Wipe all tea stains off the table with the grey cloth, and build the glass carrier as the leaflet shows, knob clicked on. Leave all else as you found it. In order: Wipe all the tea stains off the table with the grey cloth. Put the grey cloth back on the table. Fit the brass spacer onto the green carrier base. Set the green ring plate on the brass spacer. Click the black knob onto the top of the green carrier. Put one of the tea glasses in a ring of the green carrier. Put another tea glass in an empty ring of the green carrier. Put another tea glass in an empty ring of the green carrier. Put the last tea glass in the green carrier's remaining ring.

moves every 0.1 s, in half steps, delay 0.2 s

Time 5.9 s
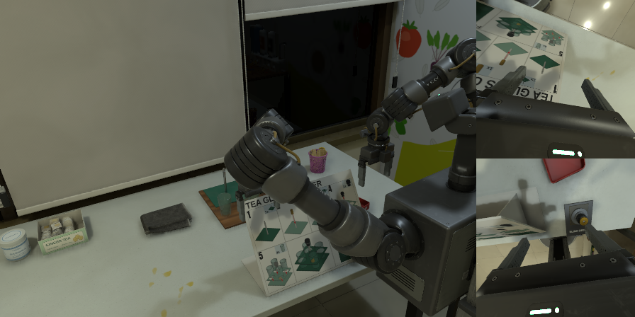C526 R607672536500600500587500549110e667572537 L506665486500600500413500452110e504587423

hold
R500498500 L500496500
R500490500e500490500 L500490500e500490500
R500480500e500480500 L500480500e500480500
R500470500e498470501 L502470499e498470501
R500464500e498462501 L502464499e500464500
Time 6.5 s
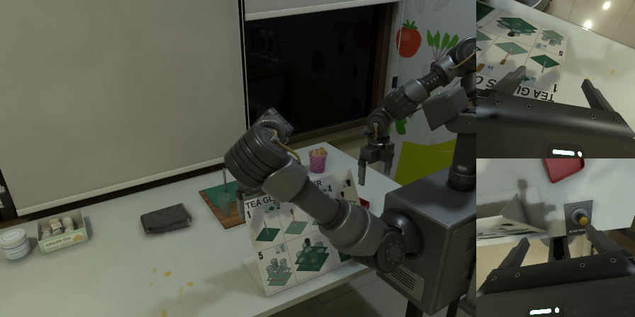C526 R607671536500600500587500549110e667571537 L506664486500600500413500452110e504586423

R500454500e502456499 L500454500e502456499
R502446499e505454497 L500446500e504452499
R502448499e505456497 L500448500e504454499
R500454500e502456499 L500454500e503456501
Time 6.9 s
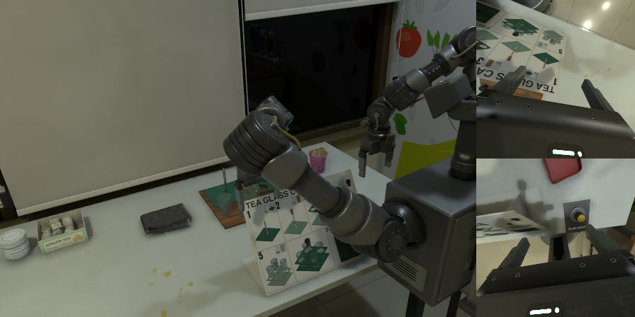C526 R606663536500600500587500548110e667564536 L506656486500600500413500452110e504579423

R500460500e498458501 L500460500e500458500
R500460500e498456501 L500460500e498458501
R500458500e500456500 L500458500e500456500
R500456500e500458500 L502456499e500458500
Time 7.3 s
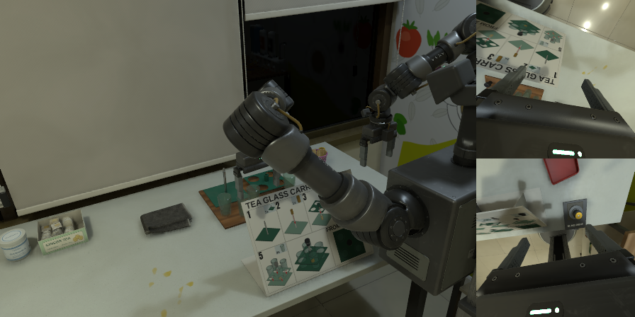C526 R607653536500600500587500548110e667554536 L506646486500600500413500452110e504569423

R502458499e500458500 L502456499e500458500
R502458499e500458500 L500458500e500458500
R500458500e500458500 L500460500e500458500
R498460501e498460501 L500460500e498460501
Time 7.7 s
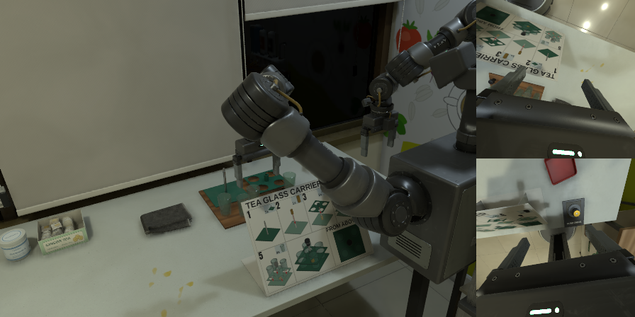C526 R607644535500600500587500549110e667545536 L506636486500600500413500452110e504560423

R501460502e500458500 L500458500e498460501
R501456502e502456499 L500456500e500456500
R502458499e500458500 L501458502e500458500
R502458499e498460501 L501458502e500458500
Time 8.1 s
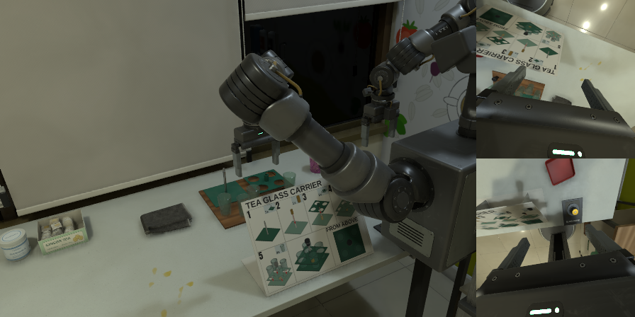C526 R607634536500600500587500548110e667536536 L506626486500600500413500451110e504551423

R500460500e498458501 L500460500e500458500
R500458500e500458500 L500458500e500458500
R500460500e498458501 L500460500e500460500
R500458500e500458500 L502458499e500458500
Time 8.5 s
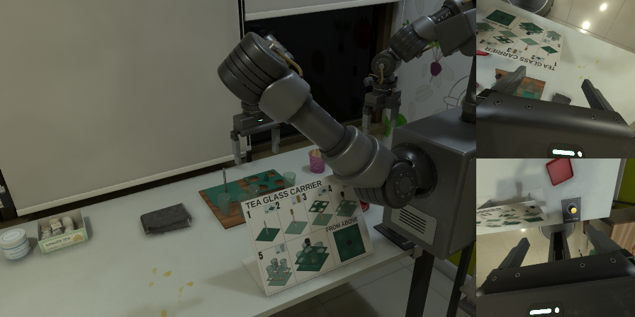C526 R607625536500600500587500548110e667527536 L506618486500600500413500452110e504542423

R500458500e500458500 L502456499e500458500
R500458500e500458500 L500456500e500458500
R500460500e498458501 L500460500e498460501
R500466500e495460503 L500468500e496462501
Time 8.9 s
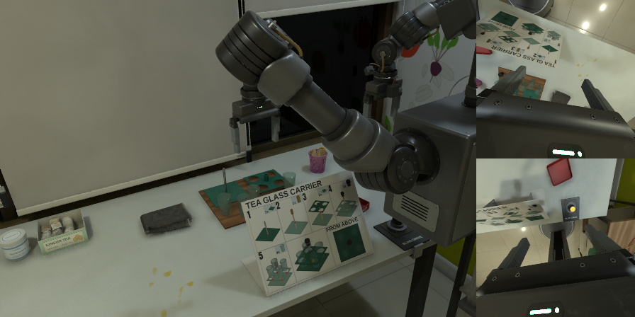C526 R607616536500600500587500549110e667518536 L506609486500600500413500452110e504533423

R500476500e495468506 L500478500e494470502
R500486500e498482504 L500486500
L500494500
hold
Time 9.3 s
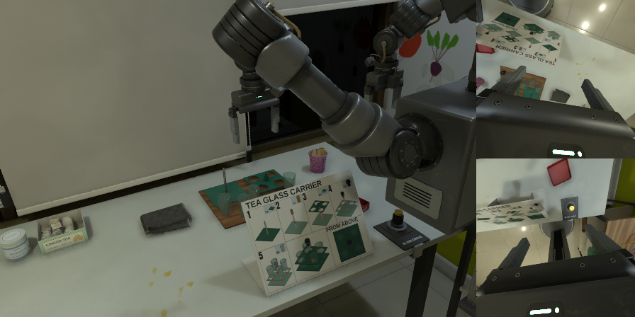C526 R607610536500600500587500548110e667510537 L506603486500600500413500451110e504525423

hold
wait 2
B503500500
R500500500 B514500500
B529500500
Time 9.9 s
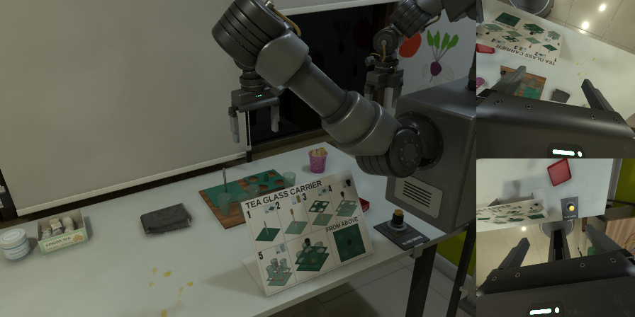C526 R607609536500600500587500549110e666510537 L506602486500600500413500452110e503525423

B542500500
B548500501
B545500501
B533500500
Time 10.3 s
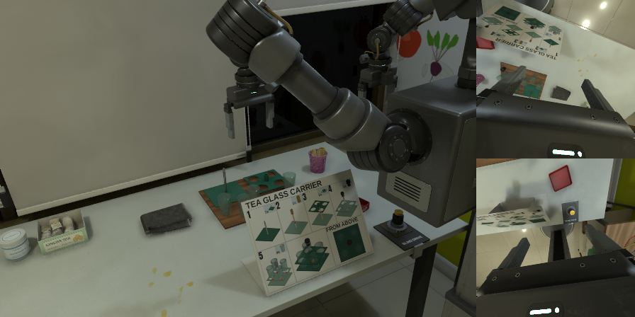C526 R603609541499600501587500549110e661510547 L503601492500600501413500452110e498525433

B517500500
hold
B500500500
hold
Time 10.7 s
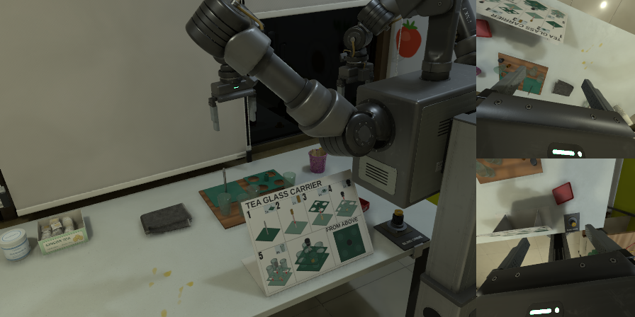C526 R592611561501600499587500549110e654510560 L492603511501600499413500451110e491525446

B502500500
B504500500
B506500500
B506500500
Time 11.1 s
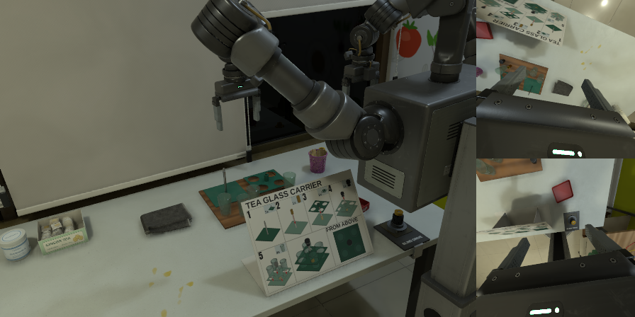C526 R595609556499600501587500549110e654510560 L494601506500600501413500451110e491525446

B506500500
B507500500
B508500500
B508500500
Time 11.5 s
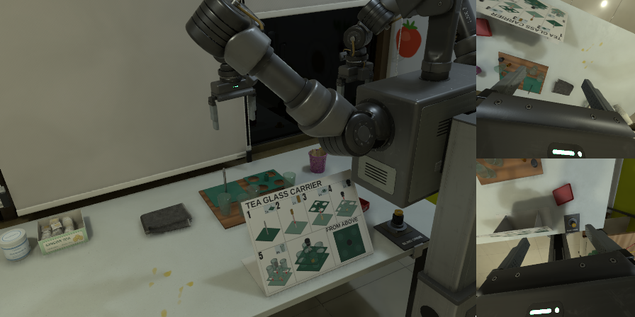C526 R592610561500600500587500549110e652510562 L491602511500600500413500451110e489525448

B509500500
B510500500
B510500500
B510500500
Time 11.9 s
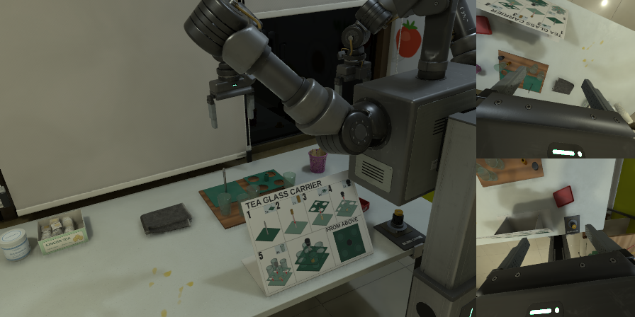C526 R591610564500600500587500549110e650510565 L490602514500600500413500451110e488525451

B510500500
B510500500
B510500500
B511500500
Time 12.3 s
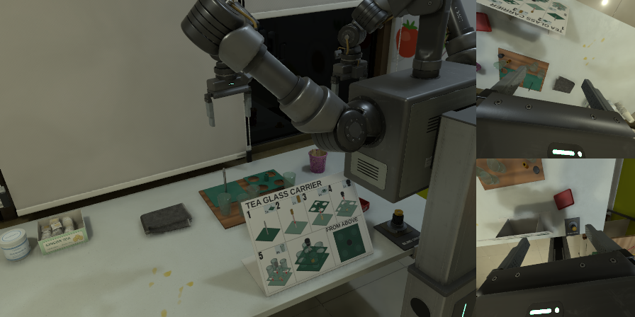C526 R589609568500600500587500549110e648510569 L488602518500600500413500451110e485525455

B511500501
B510500501
B510500500
B510500500
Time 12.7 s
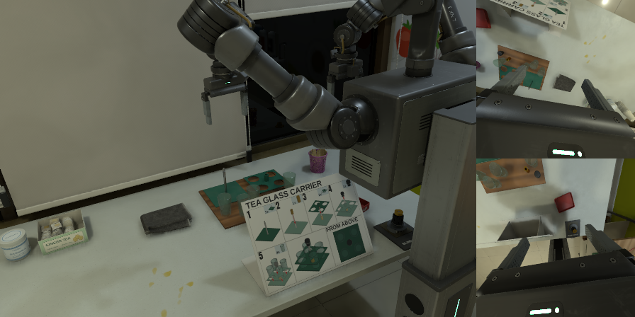C526 R586610572500600500587500549110e646510573 L485602522500600500413500451110e483525459

B509500500
B509500500
B509500500
B508500500
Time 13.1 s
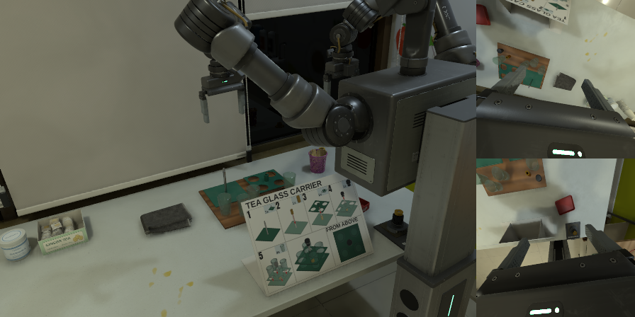C526 R584610575500600500587500549110e644510577 L484602525500600500413500451110e481525463

B507500500
B506500500
B506500500
B505500500
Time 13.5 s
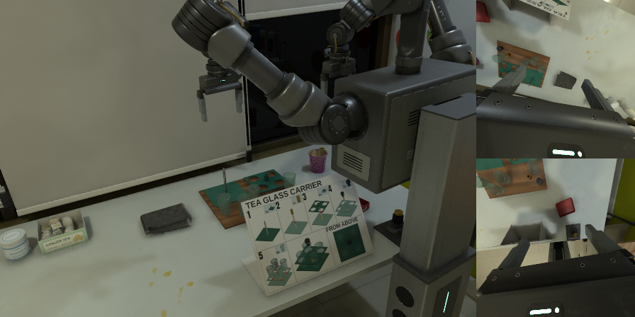C526 R582610579500600500587500549110e642510580 L482602529500600500413500451110e479525466

B504500500
B503500500
B502500500
B502500500
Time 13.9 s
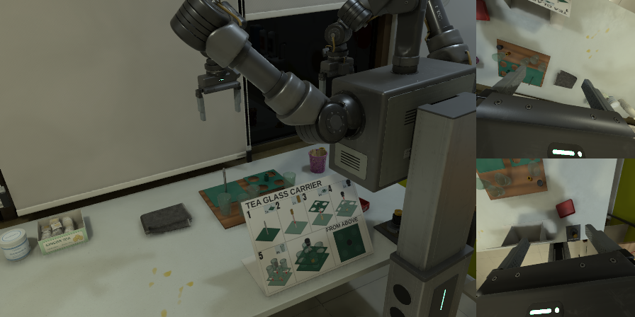C526 R581610581500600500587500549110e641510582 L480602531500600500413500451110e478525468

hold
hold
hold
hold
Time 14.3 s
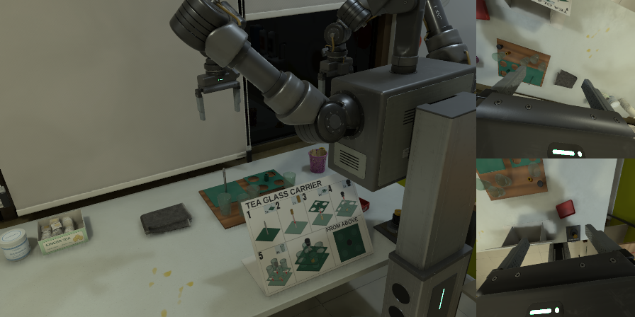C526 R581609582500600500587500549110e641510583 L480602532500600500413500451110e478525469

hold
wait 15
L497500499
L492500498502502499500
L485498496506502498500
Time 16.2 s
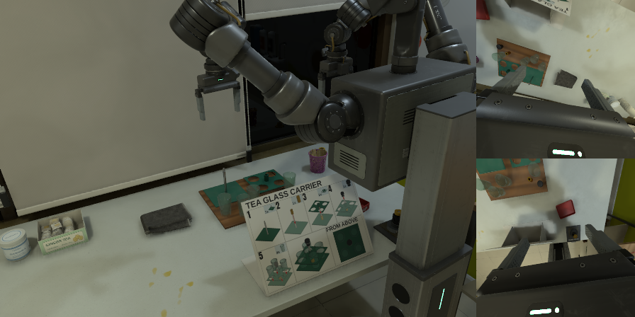C526 R581610582500600500587500549110e641510583 L480602532500600500413500451110e478525469

L477498494508504497500e496508473
L469500490508504497500e496508469
L460502488511506498500e492512464
L454502486515508497500e490520454
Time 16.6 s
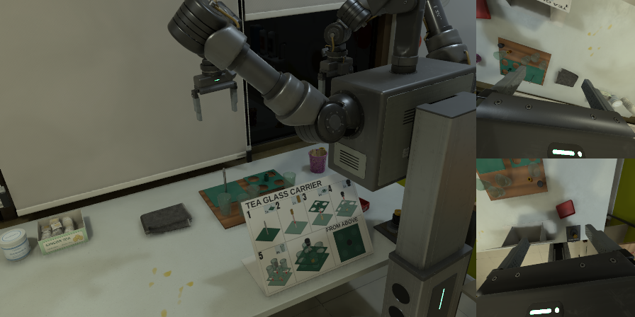C526 R581610582500600500587500549110e641510583 L477602531501600503412503453110e477526465

L446506481518510498500e488526447
L438510477518512498500e486532444
L433516473521512498500e485538442
L429524471522514500500e485546440
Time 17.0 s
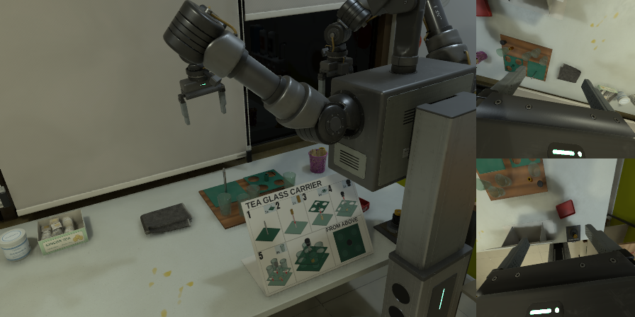C526 R581610582500600500587500549110e641510583 L467603528504599513410509458110e475530456

L425532469523516501500e484554438
L426542466524518503500e484562441
L426554466525520505500e482570442
L429566466524522507500e481578448
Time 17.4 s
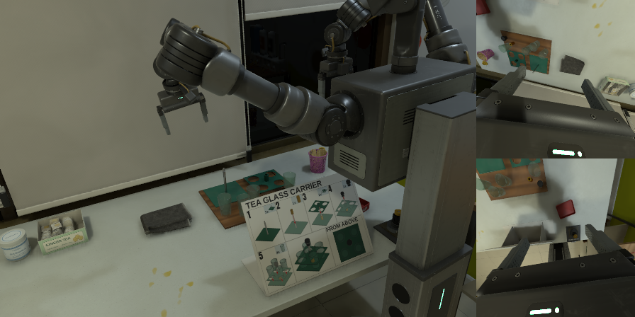C526 R581610582500600500587500549110e641510583 L453607522507596528406516470110e472539444

L431580467524524510500e481584455
L439592474522526511500e481588465
L446606481521528513500e479596476
L456618492518530516500e478600486
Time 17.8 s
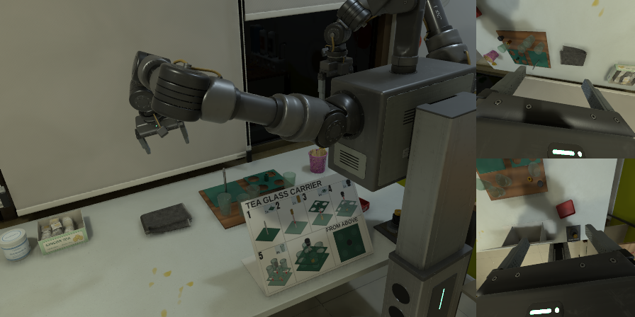C526 R581609582500600500587500549110e641510583 L439619515509590542402516486110e468556432

L467628501516534520500e479600497
L477634513515538521500e477602509
L488634525513542523500e476596526
L498636536511546527500e482596537
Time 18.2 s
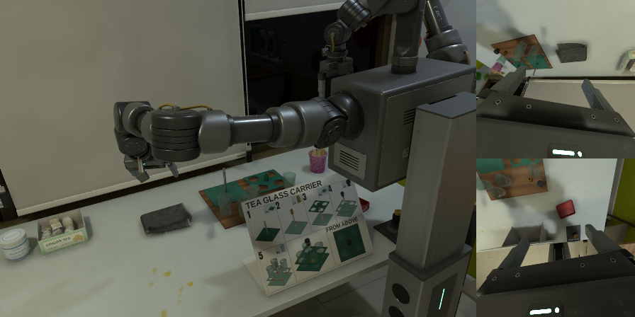C526 R581609582500600500587500549110e641510583 L428646512511584554401504513110e463577429

L506634544509548530500e483588546
L513624554505550533500e482574558
L517614564505554535500e482562570
L521608566502560538500e483556582
